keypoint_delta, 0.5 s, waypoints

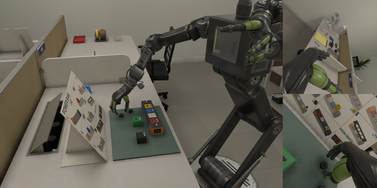R -121 689 1141, 0 100 0, -92 0 -40, 40, tips 15 19 124, 23 74 126, 6 74 125, -10 40 66, -21 39 60. L 255 177 650, -92 14 -37, -39 -34 86, 96, tips 15 12 123, 21 -106 124, 4 -106 125, -13 -107 122, -28 -104 102. Base. Camera 734, -1 46 89, 100 1 0

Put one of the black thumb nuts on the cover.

R501503499503501502495500499t500499500i500500500m500500500r500500500l500501499 L500500500500500500500500500 B500500500
